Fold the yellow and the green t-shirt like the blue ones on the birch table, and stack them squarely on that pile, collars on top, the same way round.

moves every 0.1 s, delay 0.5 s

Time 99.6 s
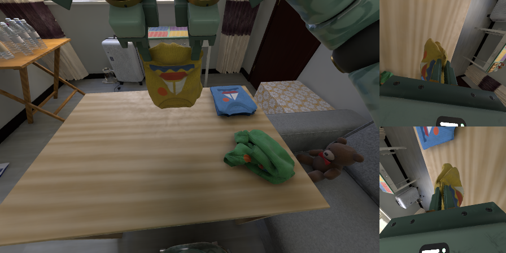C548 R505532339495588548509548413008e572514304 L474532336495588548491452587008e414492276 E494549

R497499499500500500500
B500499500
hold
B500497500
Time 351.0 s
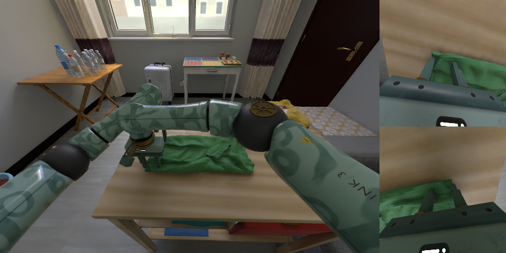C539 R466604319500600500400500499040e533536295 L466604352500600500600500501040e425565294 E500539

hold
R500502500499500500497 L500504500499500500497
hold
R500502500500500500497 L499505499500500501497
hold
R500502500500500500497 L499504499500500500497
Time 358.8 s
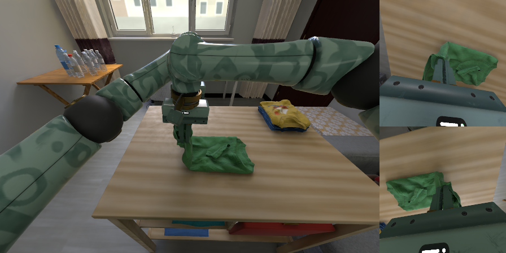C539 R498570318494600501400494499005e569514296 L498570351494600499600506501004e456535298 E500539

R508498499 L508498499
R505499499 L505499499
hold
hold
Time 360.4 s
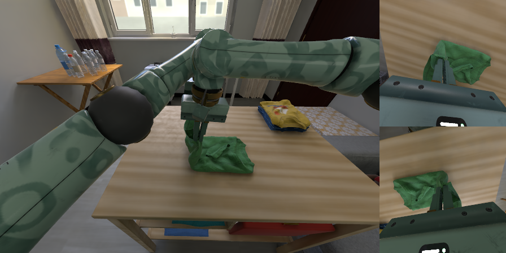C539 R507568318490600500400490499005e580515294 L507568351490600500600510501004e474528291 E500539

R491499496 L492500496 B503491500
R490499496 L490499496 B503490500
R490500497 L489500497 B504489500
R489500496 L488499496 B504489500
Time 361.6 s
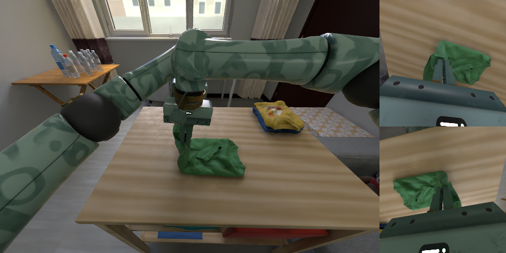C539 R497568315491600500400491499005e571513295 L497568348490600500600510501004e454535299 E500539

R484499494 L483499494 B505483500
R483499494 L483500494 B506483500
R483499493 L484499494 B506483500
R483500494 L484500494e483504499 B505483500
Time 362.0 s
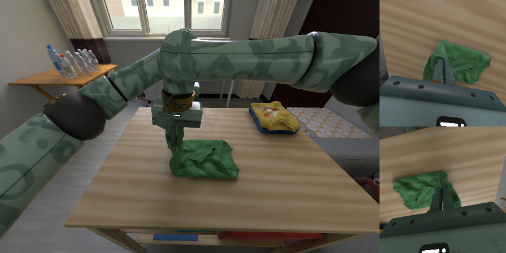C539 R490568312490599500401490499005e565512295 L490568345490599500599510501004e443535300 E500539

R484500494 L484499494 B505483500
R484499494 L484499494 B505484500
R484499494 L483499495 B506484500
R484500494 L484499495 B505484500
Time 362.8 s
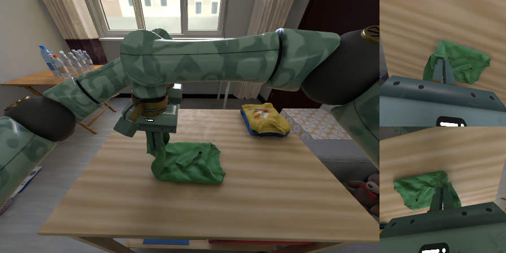C539 R476568308490599500401490499005e552512294 L476568341490599500599510501004e427536299 E500539

R487500495 L487499495 B504487500
R488499495 L488499495 B504488500
R490499496 L490500496 B504489500
R490500497 L490500497 B503490500
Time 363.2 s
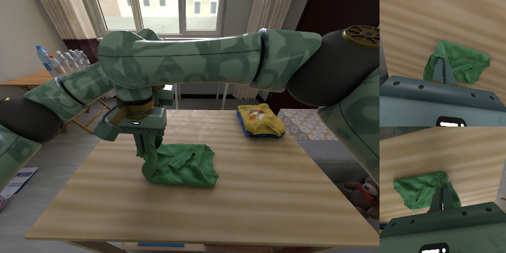C539 R471568306490599500401490499005e547512294 L470568339490599500599510501004e421536297 E500539

R491499496 L491499496 B503491500
R492499496 L492498496 B502492500
R494499497 L493499497 B502493500
R495500498 L494500498 B502494500
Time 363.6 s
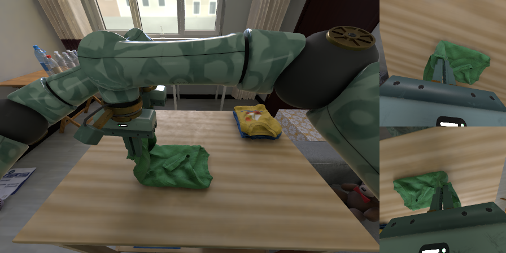C539 R465568304490599500401490499005e541512292 L464568337490599500599510501004e416536296 E500539

R496500498 L496500498 B502495500
R496500498 L497499499 B501496500
L498499499
R499499499
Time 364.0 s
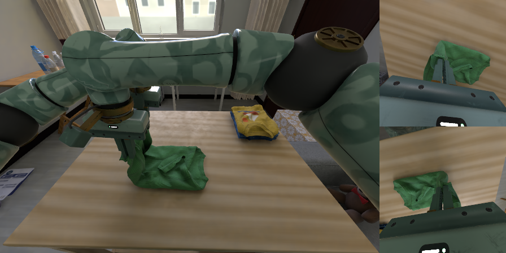C539 R461568303490599500401490499005e538512291 L461568336490599500599510501004e412536294 E500539

hold
hold
L500499499
hold
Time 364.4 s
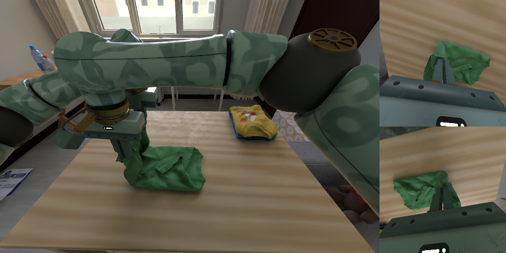C539 R459568302490599500401490499005e536512290 L459568335490599500599510501004e411536294 E500539

hold
hold
hold
hold
hold
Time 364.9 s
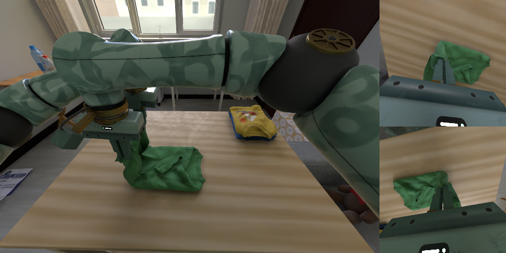C539 R459568302490599500401490499005e536512290 L459568335490599500599510501004e410536294 E500539

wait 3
R503499499500500501500 L503499499500500501500
R506499499 L507499499
R510500499500500502500 L510500499500500502500e507492502
R511500499500500503500 L511500500500500503500e510490503
R513500500500500503500 L512500500500500503500e512488503
R514501500500500503500 L515501499500500503500e513488503
R515502499500500504500 L516501499501500504500e515487503
R517503499499500505500 L517502499501500505500e519488504
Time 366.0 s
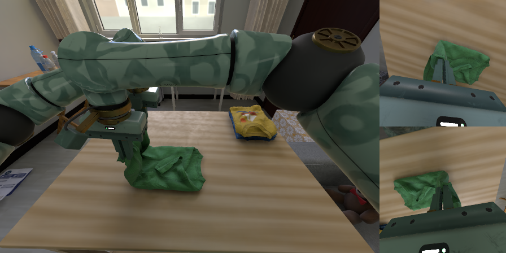C539 R461568302489599500401489499005e537512291 L461568335489599500599511501004e412535294 E500539

R518503500499500505500 L518502500500500505500e520490503
R519503500500500505500 L518504499500500505500
R519504499500500505500 L519505499500500505500
R520505499500500505500 L520505499501500505500
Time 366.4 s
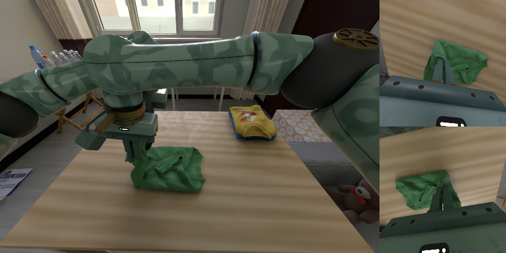C539 R466568302484599501401484499005e545512293 L466569335484599499599516501004e416530295 E500539

R520506499500500505500 L520505499501500505500
R520507499500500506500 L519507499500500506500
R519509500500500506500 L519509499500500506500
R520511500500500506500 L520511499500500506500
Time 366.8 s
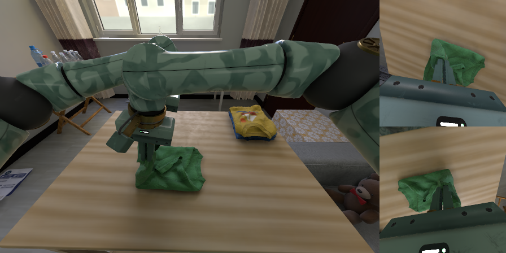C539 R474570302476597500403476499005e556515296 L473570335477597499597523501004e425526297 E500539

R519513499500500505500 L519513498500500506500
R518515499500500505500 L519514498500500506500
R517516499500500506500 L518516499501501506500
R517516500500500506500 L517517499501501505500
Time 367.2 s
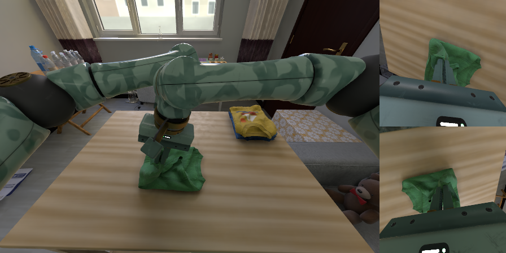C539 R483574302467595500405467499005e572520297 L483574335468595499595532501004e438526298 E500539

R516516500500500506500 L515517499500500505500
R514516499500500505500 L514515499500500505500
R512516499500500505500 L513515499500500505500
R511515499500500505500 L511514499501500505500
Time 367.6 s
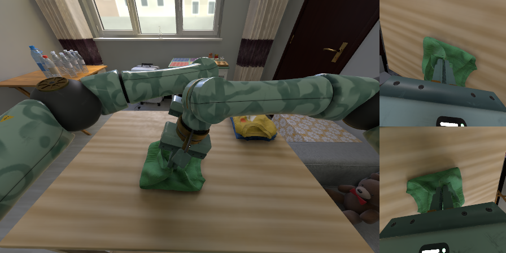C539 R490579302461592500408461499005e581526297 L490579335461592499592539501004e448528299 E500539

R510514499500500504500 L510514499500500504500
R509514499500501504500 L509514499500500504500
R508513500500500504500 L508513499500500504500
R507512500500500504500 L507512499501500504500
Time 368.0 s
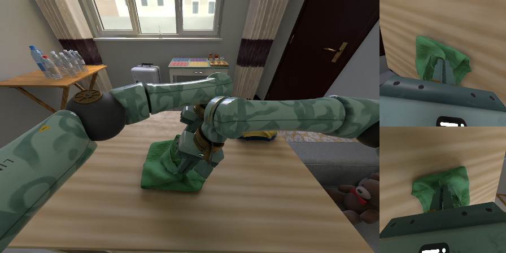C539 R496586302454589500411454499005e592534294 L496586335454589499589546501004e459532297 E500539

R506510499500500503500 L506510499501500503500
R505509499500500502500 L505509499500500502500
R504508500500500502500 L504508499500500502500
R503507500500500502500 L503506499500501502500
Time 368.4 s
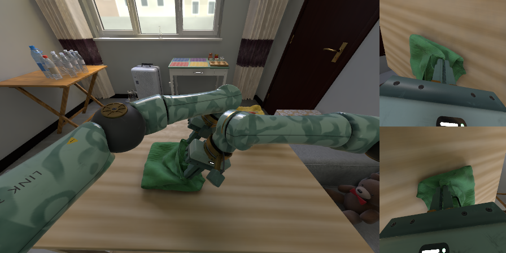C539 R500592302448585500415448500005e599542291 L500592335448586499586552501004e468538295 E500539

L502503499
hold
hold
hold
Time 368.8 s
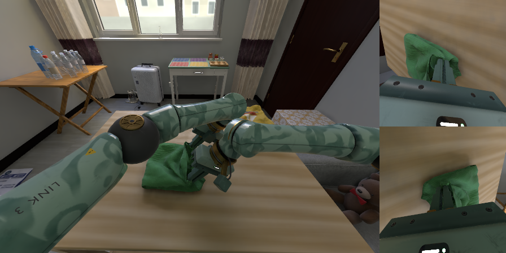C539 R503597302445583500417445499005e603547288 L502597335445583499583555501004e475542292 E500539

hold
hold
hold
hold
hold
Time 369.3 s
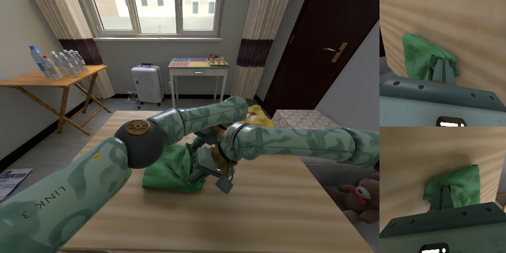C539 R503598302443582500418443499005e604549287 L503598335444583500583556500004e477544291 E500539

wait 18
R501500499500500499500 L501499499
R503499499 L502499499500499499500
R504499499500500498500 L503499499500499498500
R505499499500500497500 L504499500500500497500
R504499499500500497500 L503499500500500497500
R503499499500500498500 L503499499
hold
R501500499500500499500
hold
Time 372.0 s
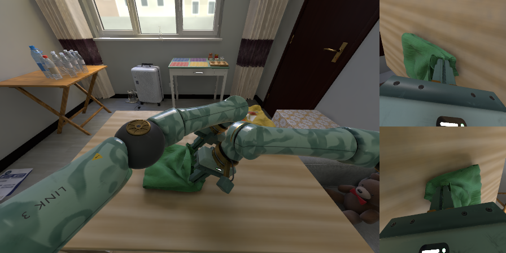C539 R504598302445583500417445499005e605548287 L504598334445583499583555501004e477544291 E500539

hold
hold
hold
hold
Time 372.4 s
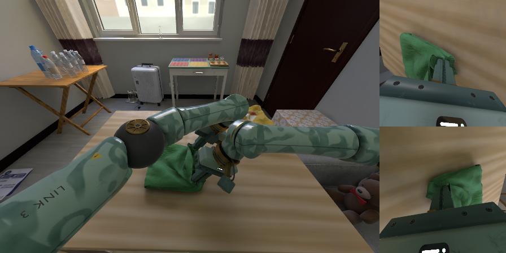C539 R505598301447585500415447499005e605547288 L505598334447585499585553501004e477543291 E500539

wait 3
R500499499500500500517 L500499500501500499518
hold
L499499500500500500500
hold
L500500499
hold
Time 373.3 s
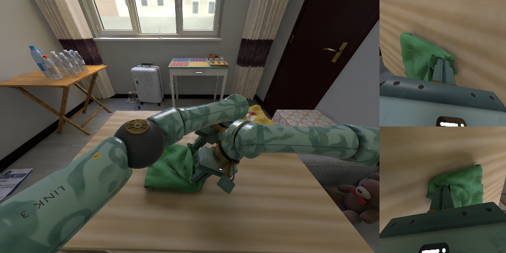C539 R505598301448585500415448500007e604547288 L505598334447585499585553501006e477543291 E500539

hold
hold
R501500500 L501499499500500499500
R503500500500500498500 L503499499500500498500
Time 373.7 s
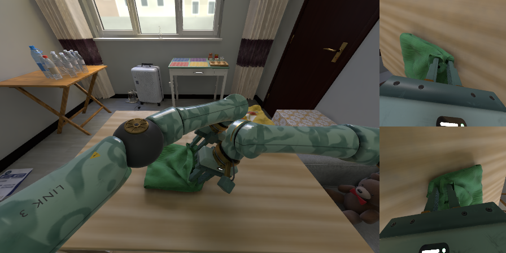C539 R506598301448585500415448500022e604547288 L505598335447585499585553501022e477543291 E500539

R505499499500500496500 L505499500500500497500
R506499499500500496500 L506499500500500496500
R507498499500500495500 L507499499500500495500
R508498500500500495500 L508498499500500494500
R509498500500500494500 L509498500500500494500
R510497500500500493500 L511497500500500494500
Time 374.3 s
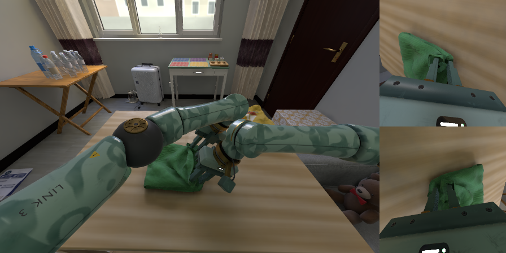C539 R506598301449586500414449500022e605546287 L506598334449586499586551501022e477543291 E500539

R512496499500500493500 L512496499501500493500
R512494499500500493500 L512494499501500493500
R511492499500500493500 L511492500500500493500
R509491500500500493500 L509491500500500493500
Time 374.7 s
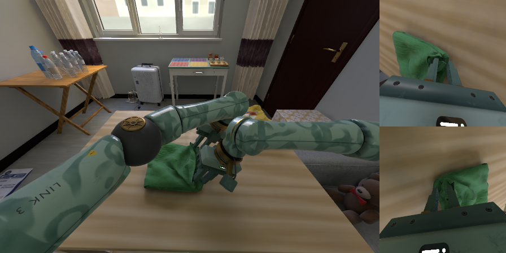C539 R509598301455589500411455500022e604543288 L509597335456590499590544501022e476543292 E500539

R507490500500500493500 L506490500500500493500
R504489499500499493500 L504489499500500493500
R503488499500499493500 L504488499500500493500
R503487499500500493500 L503487499500500494500
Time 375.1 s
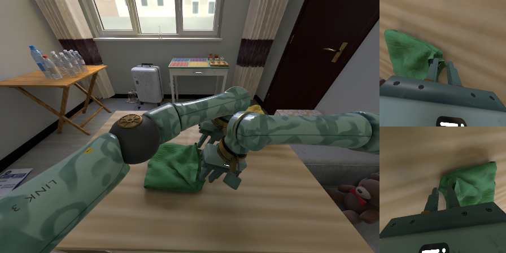C539 R514596301464593500407464500022e604539288 L514596334464593500593536501022e475542292 E500539

R502487499500500494500 L502487499500500494500
R501487499500500495500 L501487500500500495500
R501488499500500495500 L501488500500500495500
R501489499500500496500 L501489499500500496500
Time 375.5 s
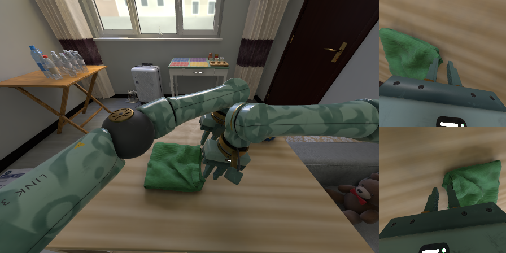C539 R517591302475597499403475499022e601531289 L517591335475597500597525501022e471539294 E500539

R500492500501500497500 L500492499500500497500
hold
R500498500500500500500
R500499499
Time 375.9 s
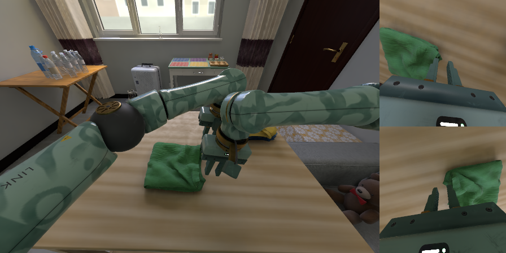C539 R518586301482598500402482499022e599526290 L518586335481598500598519501022e468537295 E500539

L500499499
hold
R499500500500500500533 L499499500500500500533
R497499500500500499500 L496498500
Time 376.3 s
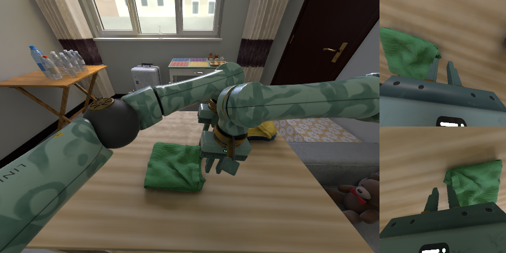C539 R518584302485599500401485499022e597522290 L518584335485599500599515501022e465536296 E500539

R493497500 L493497500500500499500
R489496499500500499500 L490496499
R487496499500500498500 L487496499500500498500
R485496500 L485496500500500498500
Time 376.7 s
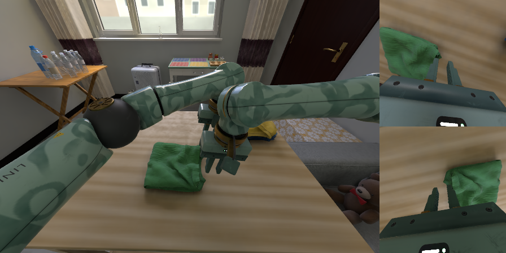C539 R518584301485599500401485499022e597522290 L518584335485599500599515501023e465536296 E500539

R482495501500500498500 L482495500500500498500
R480495500500500498500 L481495499500500497500
R479495500501500497500 L479495499500500497500
R477496500501500497500 L477496500500500497500
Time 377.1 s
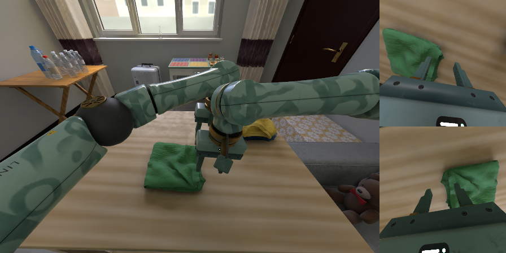C539 R514583302487599500401487499055e592520292 L514583335486599500599514501055e460535297 E500539

R476497500500500497500 L476497500499500497500
R475498500500500497500 L474498500499500497500
R474499501500500497500 L473499499500500497500
R472500500500500498500 L472499499500500498500
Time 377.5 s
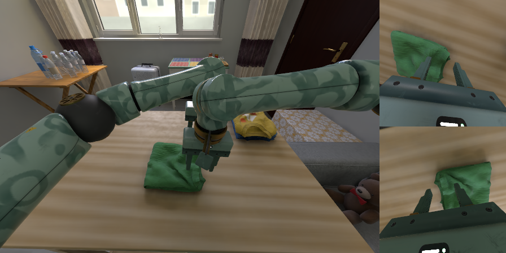C539 R507581302490599500401490499055e585518293 L507581335490599500599510501055e452535299 E500539

R471500500500500499500 L471500499500500499500
R471501500500500499500e469505502 L471502500500500499500
R471502501501500499500 L471503500500500498500
R472504500501500499500 L472503500
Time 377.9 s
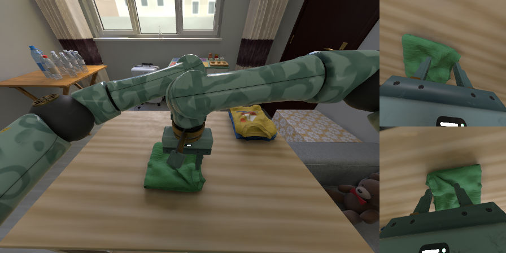C539 R496580303495600500400495499055e569515296 L495580335495600500600505501055e436536300 E500539

R474504500500500499500 L474503499499500499500
R477504500500500499500 L477504499499500499500
R480505500 L480505499500500499500
R484505499501500499500 L483505499
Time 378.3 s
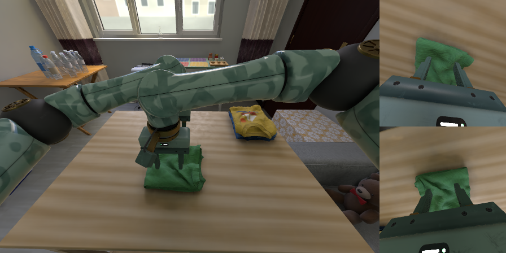C539 R485581303497600499400497499055e559515296 L485581335497600500600503501055e427537299 E500539

R487506499 L487506499
R489508499500500500500 L490508500
R492510499 L492510500
R494510500 L494510499
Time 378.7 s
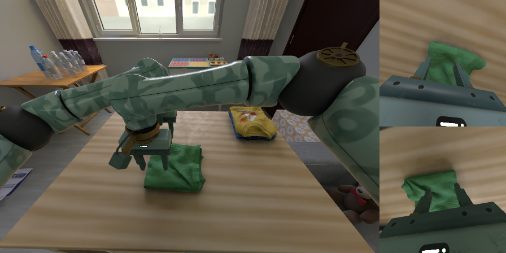C539 R475583303499600500400499499055e547517295 L474583334499600500600501501055e417540296 E500539

R496508499 L496508499
R498504500 L498504499
R499501500 L499501500
hold
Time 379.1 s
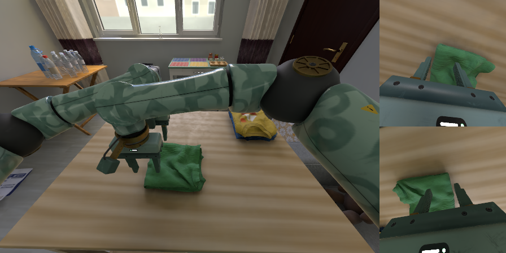C539 R469586303500600500400500499055e539520294 L469586334499600500600501501055e411543294 E500539

hold
R501500499 L500501499500500499500
R501502500 L501502499
R501504500 L501504500
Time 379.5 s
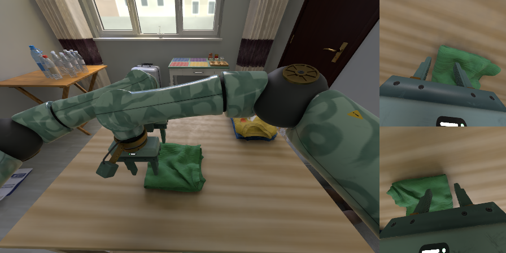C539 R468589303500600500400500499055e538522294 L467589334499600500600501501055e410545293 E500539

R501505500 L501505500
R501507500 L501507500
R500509500 L501508500
R500510500 L501510500
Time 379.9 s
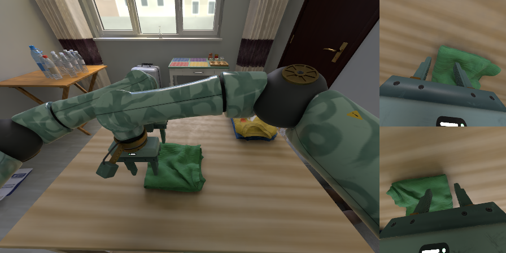C539 R468589303500600500400500499055e538522294 L467589334500600500600500501055e410545293 E500539

R501510500 L501511500
R501511500 L501511500
R501511500 L501511500
R501511500 L500511499
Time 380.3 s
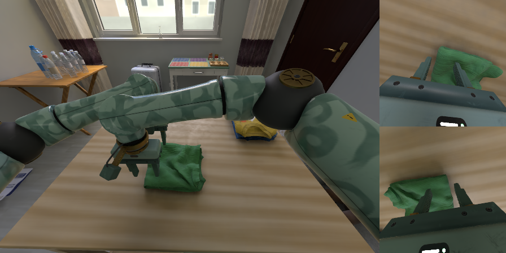C539 R468592304500600500400500499055e538523295 L468592335500600500600500501055e410547293 E500539

R501511500 L500511499
R501510499 L501510499
R500509499 L501509500
R500508499 L501507500
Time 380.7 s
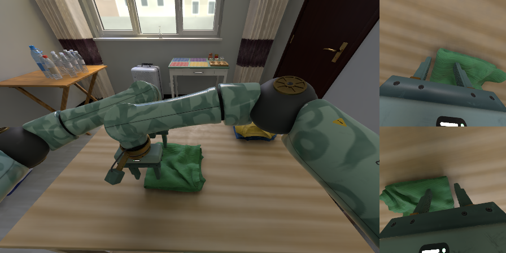C539 R468597304500600500400500499055e538527296 L468597335500600500600500501055e410551293 E500539

R500507499 L500506500
R501505500 L500505500
R501503500 L500504499
R501503500
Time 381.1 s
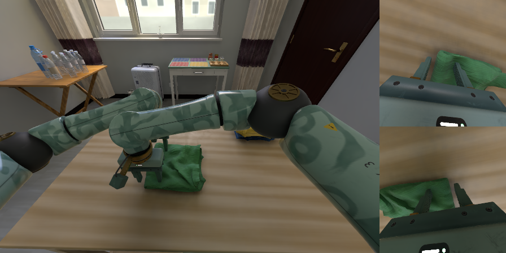C539 R469601304500600500400500499055e538529296 L468601335500600500600500501055e410553292 E500539

hold
hold
hold
hold
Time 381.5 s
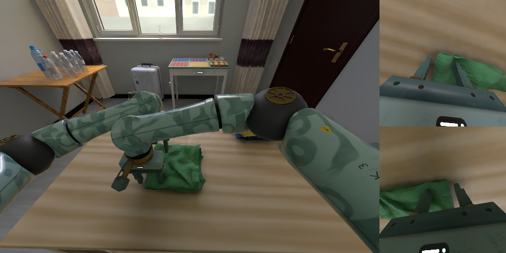C539 R469603304500600500400500499054e538531296 L468604335500600500600500501055e411556292 E500539

hold
R500502500500500501497 L500502500500500501497
hold
R500502500500500500497 L500502500500500501497
L499502499
R499502500500500501497 L499502499500500501497
hold
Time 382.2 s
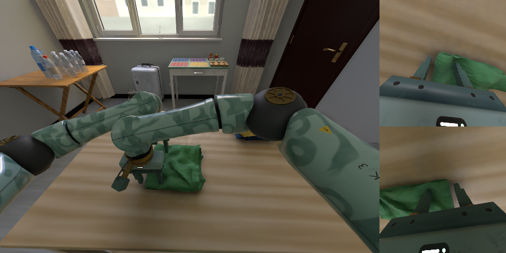C539 R469604304500600500400500499052e538531296 L468604335501600500600499501052e410556292 E500539

R500502499500500501497 L499502500499500501497
hold
R499502500500500501497 L498502500500500501497
hold
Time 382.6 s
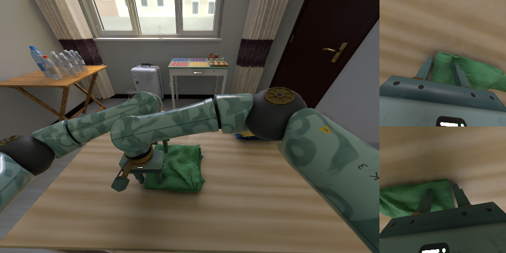C539 R469604304501600500400501499046e537531296 L469604335501600500600499501047e410556292 E500539

R499502499499500500497 L499502500500500501497
hold
R499502500500500501497 L499502500500500501497
hold
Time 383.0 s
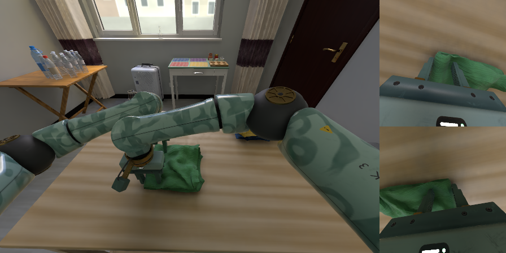C539 R469604304500600501400500500041e538530296 L469604335500600500600500501042e411555293 E500539

R499502499500500501497 L499502499500499501497
hold
R499502500500500500497 L498502500500500500497
hold
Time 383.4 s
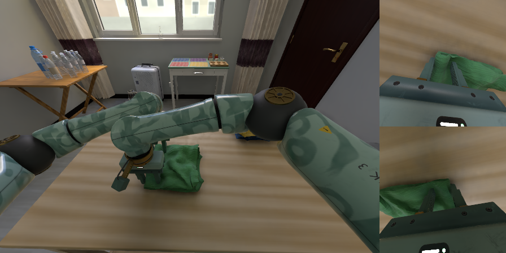C539 R469604304501600500400501500037e538530296 L469604335500600500600500501037e411555293 E500539

R499502500499500501497 L499502500500500501497
hold
R500502499500500501497 L499502500499500501497
hold
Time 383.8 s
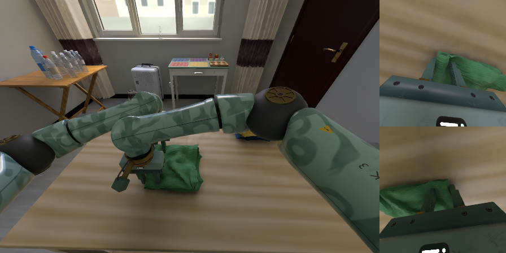C539 R469604304500600500400500500032e538530296 L469604335500600500600500502032e411555293 E500539

R499502500500499500497 L499502500500500501497
hold
R499502500500500500497 L499502500500500500497
hold
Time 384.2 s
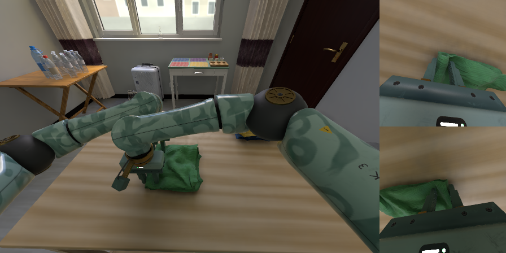C539 R469604304500600500400500500028e538531296 L469604335500600500600500502027e410555293 E500539

R500502500500500501497 L499502499500500501497
hold
R500502500500500500497 L499502500500500501497
hold
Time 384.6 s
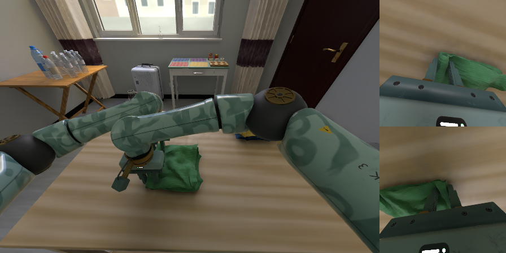C539 R469604304501600500400501499024e538531296 L469603335500600500600500501024e411555293 E500539

R499502500500500500497 L499502500500500500497
hold
R500502500499500501497 L499502500500500501497
hold
